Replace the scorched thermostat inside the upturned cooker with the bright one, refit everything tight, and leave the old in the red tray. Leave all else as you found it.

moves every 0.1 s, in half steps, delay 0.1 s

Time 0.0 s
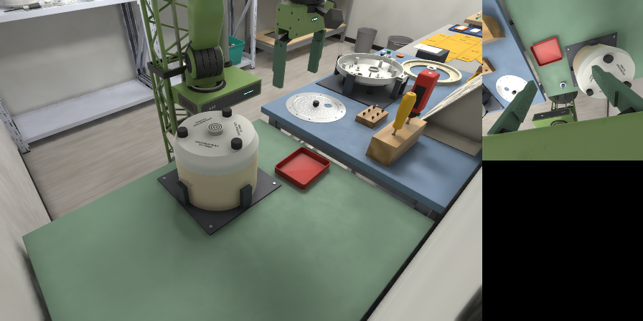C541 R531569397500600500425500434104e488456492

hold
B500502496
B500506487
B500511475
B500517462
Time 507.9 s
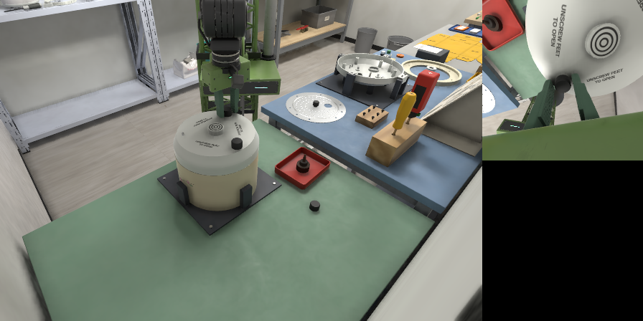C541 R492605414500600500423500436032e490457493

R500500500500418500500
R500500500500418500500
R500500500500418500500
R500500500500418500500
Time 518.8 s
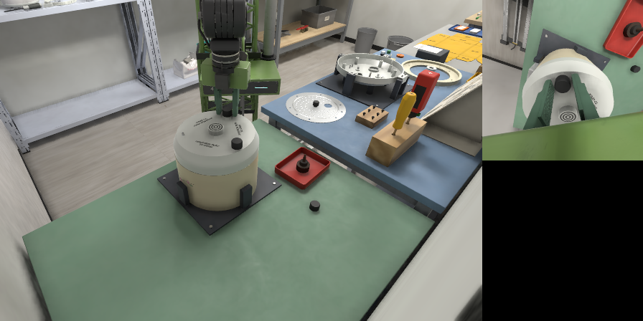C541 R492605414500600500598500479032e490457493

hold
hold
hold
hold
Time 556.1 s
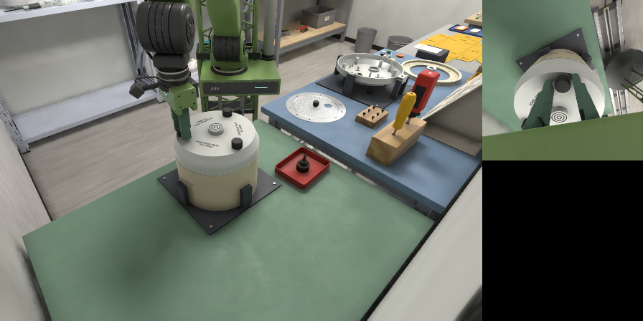C541 R466605391500600500442500581033e477466478

R500500500500420500500
R500500500500422500500
R500500500500422500500
R500500500500420500500
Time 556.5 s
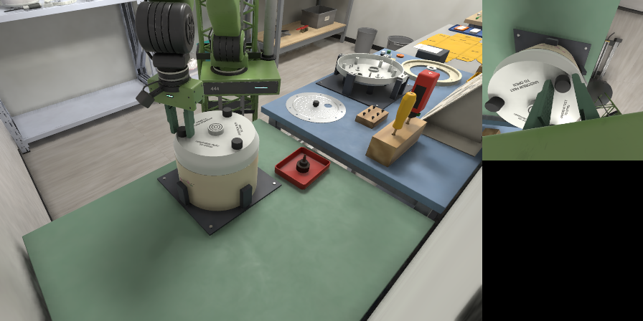C541 R466605391500600500406500534033e477466478

R500500500500420500500
R500500500500422500500
R500500502500420500500
R500500500500418500500
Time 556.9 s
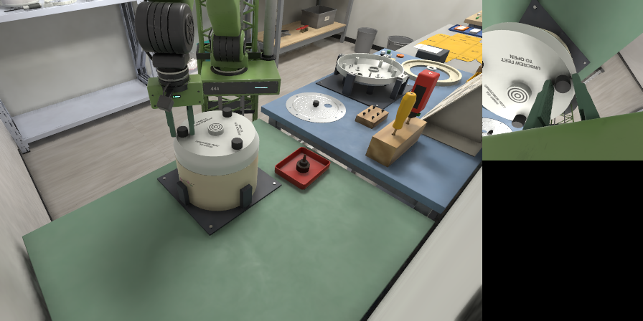C541 R466605391500600500403500475033e476466478

R500500500500418500500
R500500500500418500500
R500500500500418502500
R500500500500418502500
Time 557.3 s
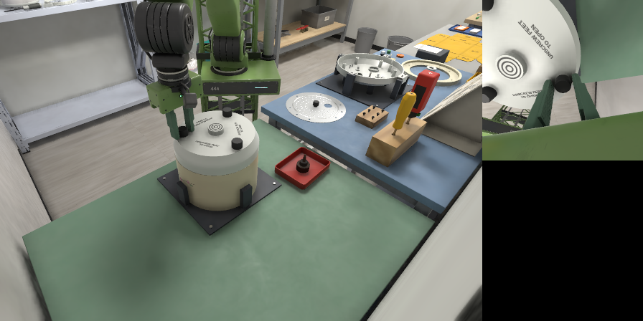C541 R466605392501600500436500423033e476466478

R500500500500418500500
R500500500500418500500
R500500500500418500500
R500500500500418500500
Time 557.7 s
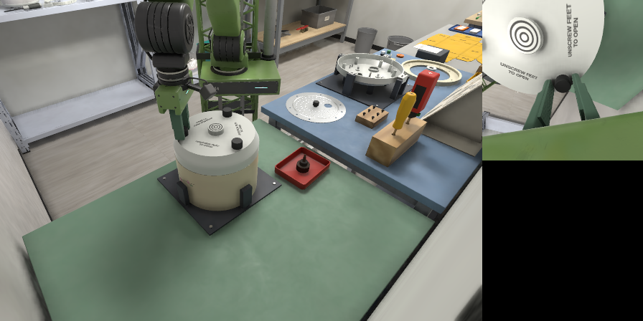C541 R466605391500600500493500400033e477466478

R500500500500418500500
R500500500500418500500
R500500500500418500500
R500500500500418500500
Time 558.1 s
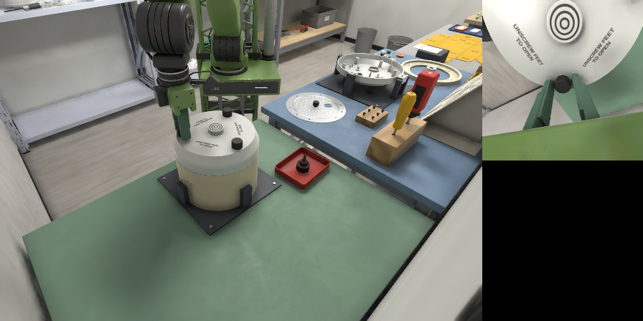C541 R466605391500600500553500415033e477466478

R500500500500418500500
R500500500500430500500
R500500500500460500500
hold
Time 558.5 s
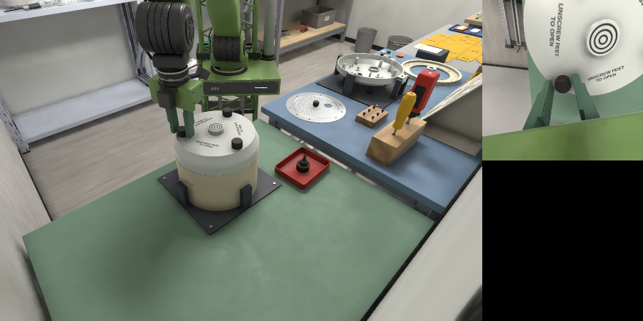C541 R466605392500600500591500459033e477466478

hold
R500500500500500500485
hold
hold
